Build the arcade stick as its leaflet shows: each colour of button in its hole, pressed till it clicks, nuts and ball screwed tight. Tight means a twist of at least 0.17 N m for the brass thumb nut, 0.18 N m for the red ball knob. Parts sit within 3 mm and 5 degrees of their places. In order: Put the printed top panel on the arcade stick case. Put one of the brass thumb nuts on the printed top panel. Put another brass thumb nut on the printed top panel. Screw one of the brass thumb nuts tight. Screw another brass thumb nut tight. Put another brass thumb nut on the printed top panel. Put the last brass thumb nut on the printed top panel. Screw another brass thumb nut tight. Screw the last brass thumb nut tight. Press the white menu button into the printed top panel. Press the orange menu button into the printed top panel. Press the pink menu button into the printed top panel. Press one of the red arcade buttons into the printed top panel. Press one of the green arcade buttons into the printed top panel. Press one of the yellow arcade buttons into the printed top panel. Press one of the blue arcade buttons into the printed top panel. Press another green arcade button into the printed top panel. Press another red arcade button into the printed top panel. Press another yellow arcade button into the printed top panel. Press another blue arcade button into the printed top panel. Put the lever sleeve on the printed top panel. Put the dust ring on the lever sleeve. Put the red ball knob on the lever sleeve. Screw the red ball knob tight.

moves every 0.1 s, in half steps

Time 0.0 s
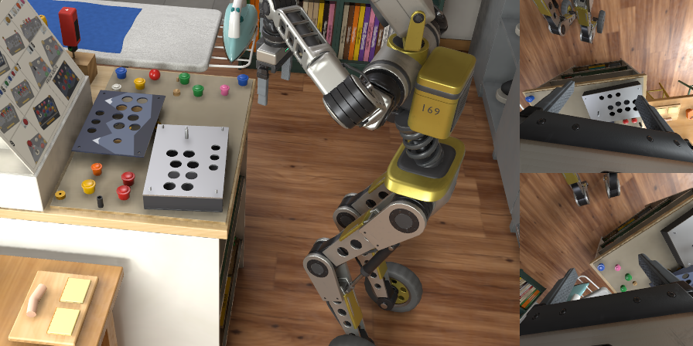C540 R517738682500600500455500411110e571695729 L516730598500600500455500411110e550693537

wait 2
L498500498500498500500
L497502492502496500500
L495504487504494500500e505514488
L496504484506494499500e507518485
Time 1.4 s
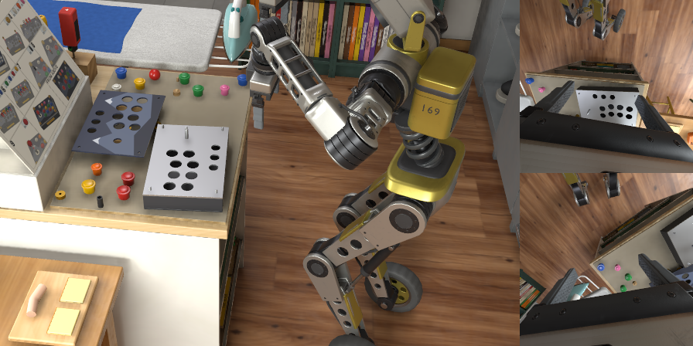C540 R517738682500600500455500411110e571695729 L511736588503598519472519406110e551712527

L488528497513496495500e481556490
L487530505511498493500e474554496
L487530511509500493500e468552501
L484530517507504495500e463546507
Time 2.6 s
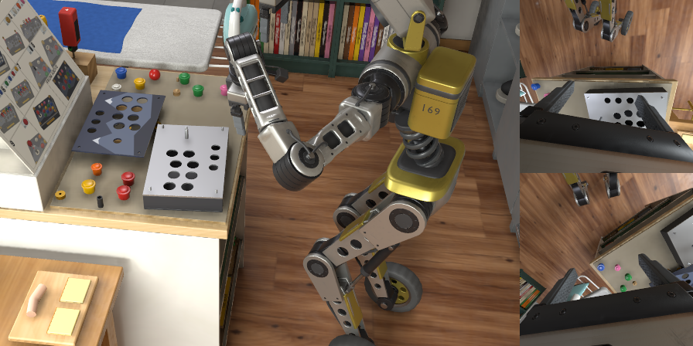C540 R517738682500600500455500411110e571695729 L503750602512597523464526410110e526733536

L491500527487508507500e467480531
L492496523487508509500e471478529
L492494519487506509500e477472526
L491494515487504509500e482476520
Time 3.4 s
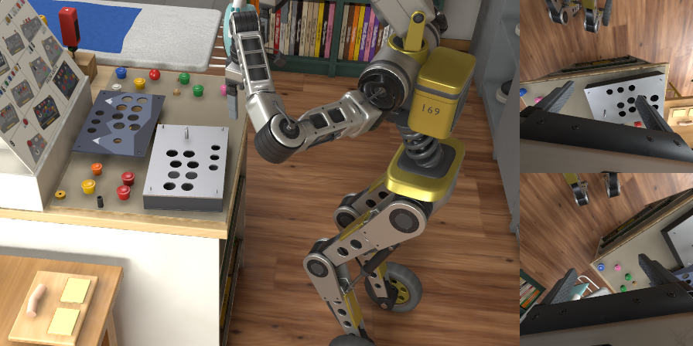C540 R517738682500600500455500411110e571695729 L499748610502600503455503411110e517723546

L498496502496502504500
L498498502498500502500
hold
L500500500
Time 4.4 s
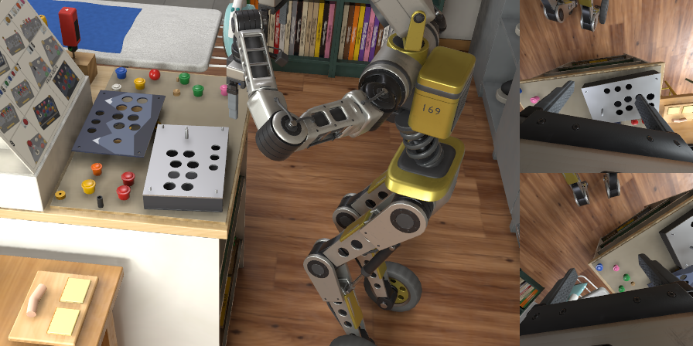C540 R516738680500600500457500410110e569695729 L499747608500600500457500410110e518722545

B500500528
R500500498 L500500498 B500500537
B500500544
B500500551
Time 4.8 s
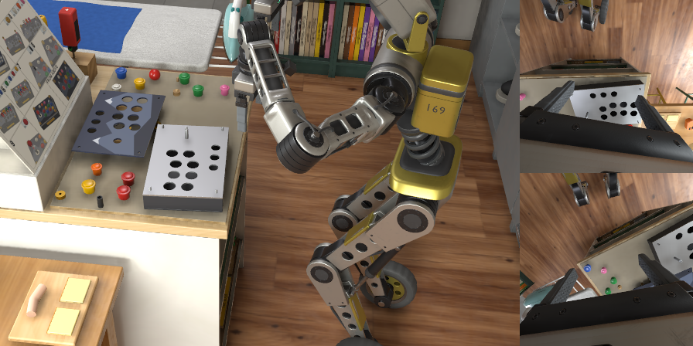C540 R512738669500600500468500405110e560695724 L504747595500600500468500405110e529722536

B500500558
B500500564
R498500498 B500500569
B500500573
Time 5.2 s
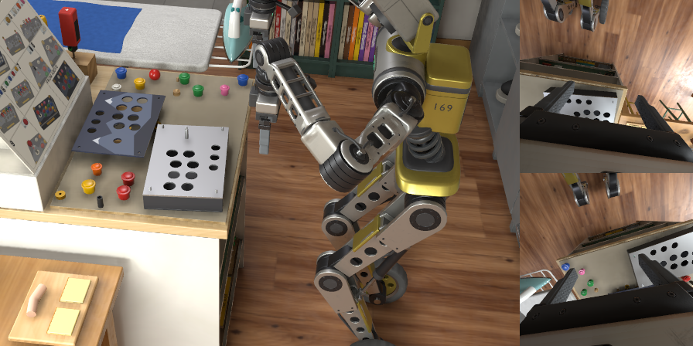C540 R508738649500600500487500401110e544695713 L515747575500600501487501401110e550722523

L502500498 B500500576
B500500578
B500500580
B500500581
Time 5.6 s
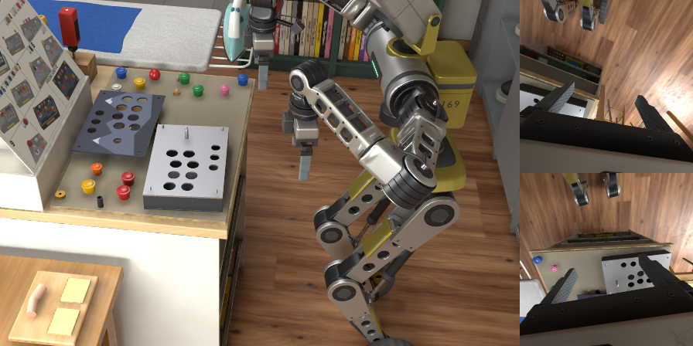C540 R508738627500600500508500400110e529695695 L530747557500600501508501400110e579722512

B500500581
B500500580
B500500578
B500500575
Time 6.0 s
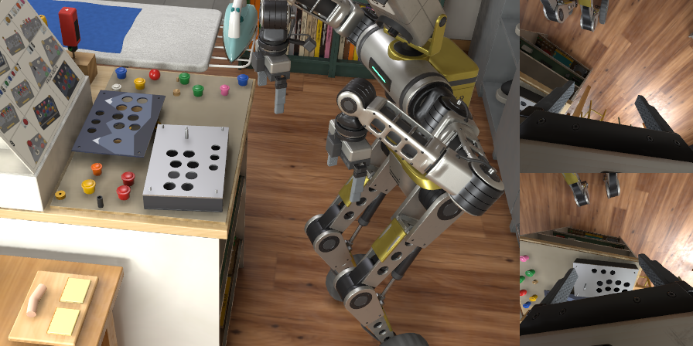C540 R515738600500600500535500406110e517695674 L556747538500600501535501406110e611722509

B500500571
B500500566
L498500500 B500500560
R500500502 B500500554
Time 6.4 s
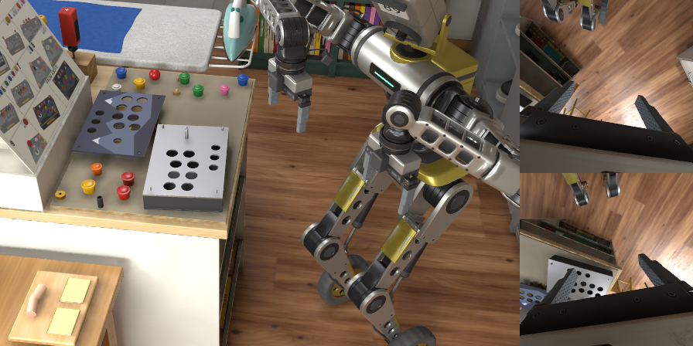C540 R524738583500600500553500415110e512695655 L576747530500600500553501415110e637722512

B500500547
B500500540
B500500533
B500500524
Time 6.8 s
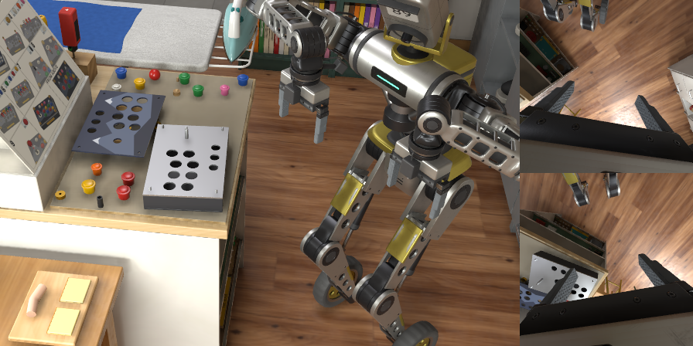C540 R531738574500600500562500422110e511695642 L589747527500600500562501422110e653722517

L498500502 B500500515
R498500502 B500500507
B505500502
B517500500
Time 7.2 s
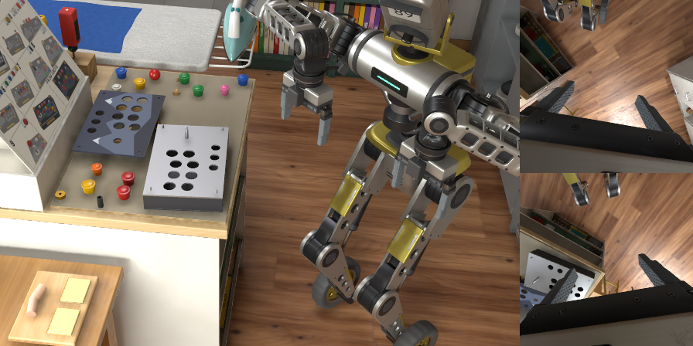C540 R532738572500600500564500423110e510695639 L591747527499600500564501423110e656722518

B531500500
B543500500
B552500500
B558500500
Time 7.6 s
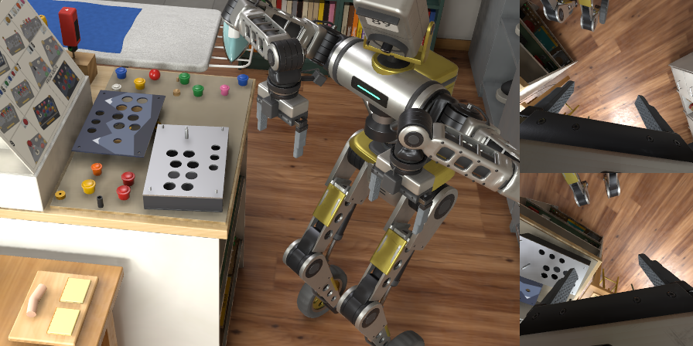C540 R516738559500600500564500423110e496695628 L574747513500600500564500423110e643722507

B560500500
B560500500
L500500500 B557500500
B550500500
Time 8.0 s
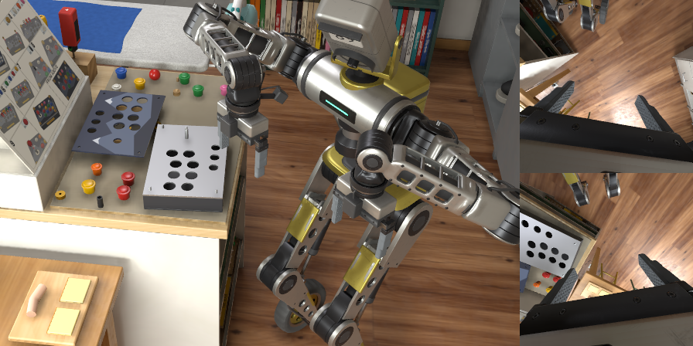C540 R498738544500600500564500423110e476695612 L556748498500600500564501423110e622722490

B540500500
B528500500
B515500500
B504500498
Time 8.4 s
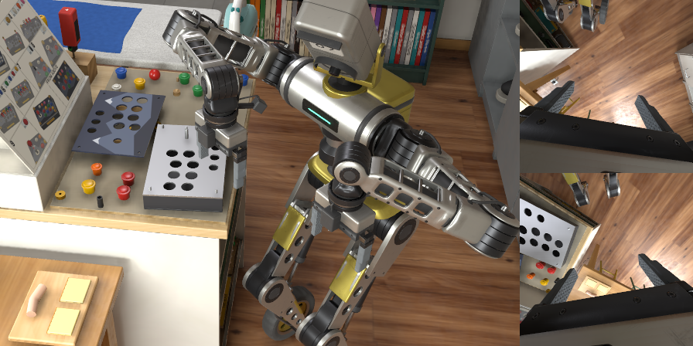C540 R487738535500600500564500423110e466695603 L546748490500600501564500423110e612722481

L502498502498500500500 B499500490
B498500478
B500500466
R498500502 B501500455
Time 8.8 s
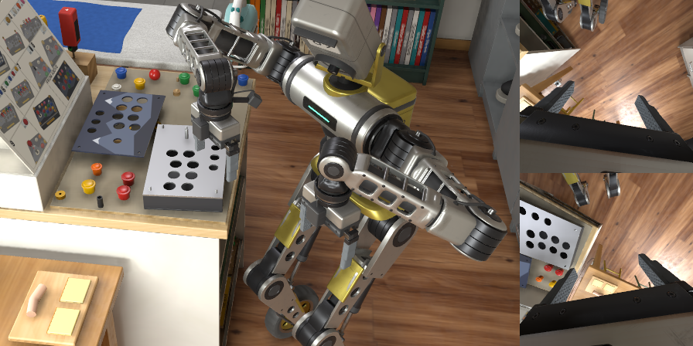C540 R483738542500600500557500418110e466695609 L538747492500600500558500418110e604722479

R498500502 L498500500 B501500446
B500500439
B500500433
L500500502 B500500427
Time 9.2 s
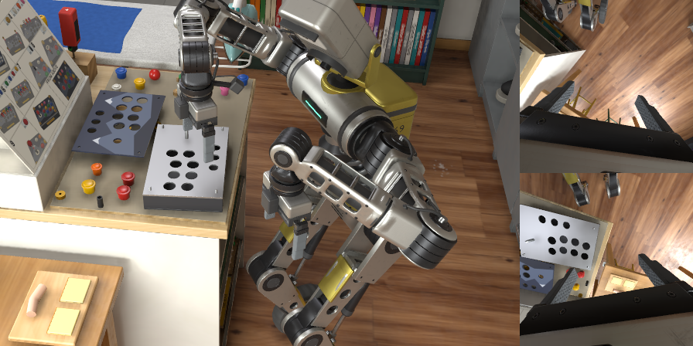C540 R473738559500600500541500409110e469695627 L517747499500600500541500409110e581721473

B500500424
B500500423
L500500500 B500500424
B500500427
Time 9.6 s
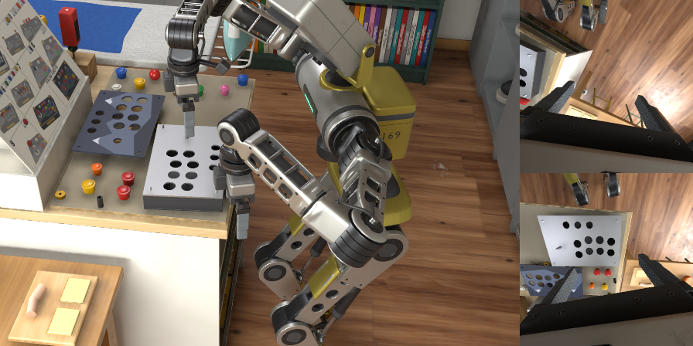C540 R465738581500600500518500402110e478695649 L494747513500600500518500402110e550721473

B500500431
B500500437
B500500444
B500500453
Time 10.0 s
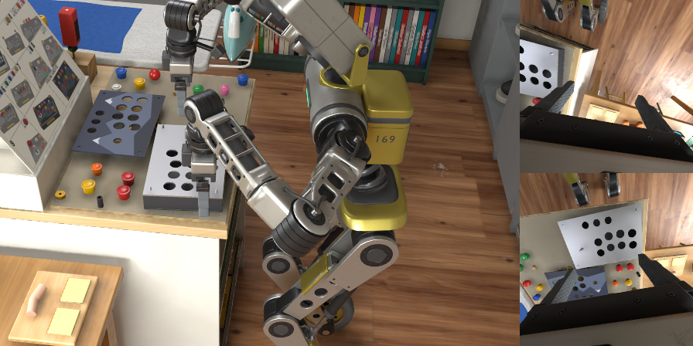C540 R463738600500600500500500400110e488695665 L479747528500600500500500400110e525721478

B500500463
L502500498 B500500475
R500500498 B500500486
hold
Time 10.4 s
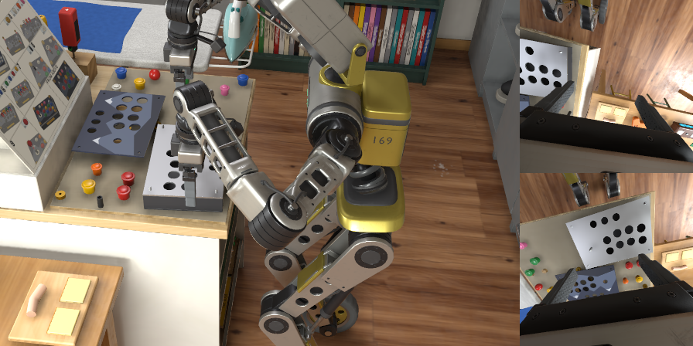C540 R463738607500600500493500400110e494695671 L474747534500600500493500400110e515722482

R500500498 L500500498
hold
hold
hold
R496506504500520500480 L493500489
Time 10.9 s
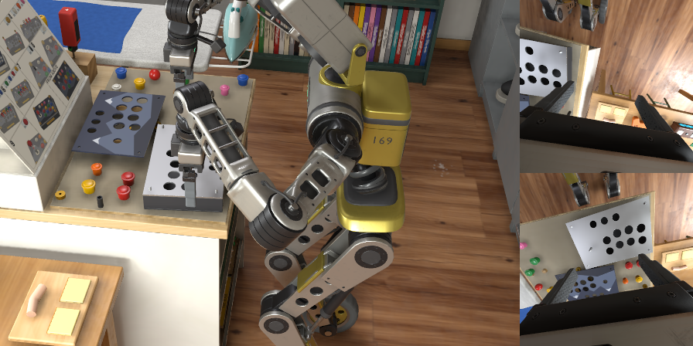C540 R463738607500600500493500400110e494695671 L474747533500600500493500400110e516722482

R489512509500544500500 L486500477
R482520516500568500500 L481500466
R478526520500586500500 L477500462
R474528522500594500500e505494509 L481500468
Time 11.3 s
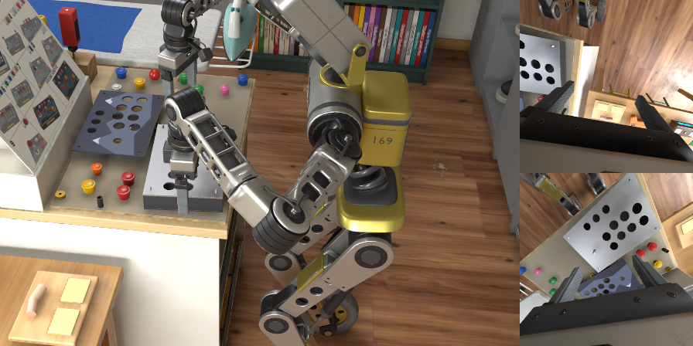C540 R460742610500600500448500415090e494695672 L470747527500600500493500400110e517723481

R474528522500598500500e507492507 L488500477
R474528524500600500500e505494507 L495500487
R474530524500600500500e503498506
R474528522500600500500e504496504
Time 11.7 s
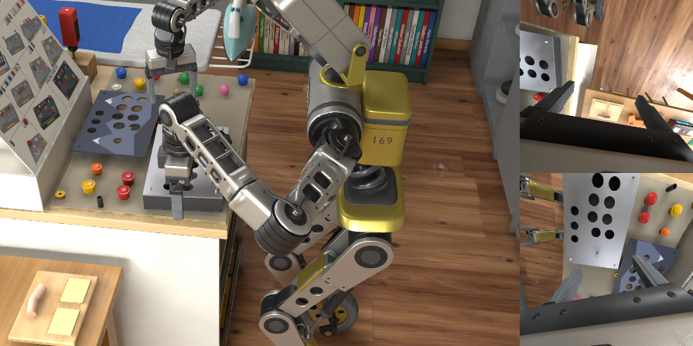C540 R455748614500600500406500465090e495694674 L469747523500600500493500400110e518723480

R474528522500600500500e504496502
R476528522500600500500e504496500
R476530522500598500500e502496498
R474530522500598500500
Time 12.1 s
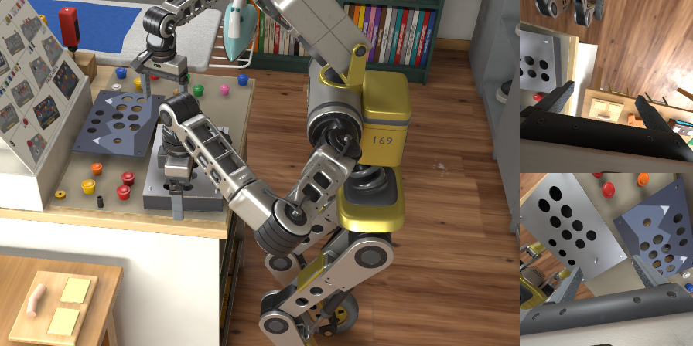C540 R449755619501600500412501547090e496693674 L469747523500600500493500400110e518723480

R474528522500600502500
R474528522500600500500
R474528522500600500500
R474530522500600500500
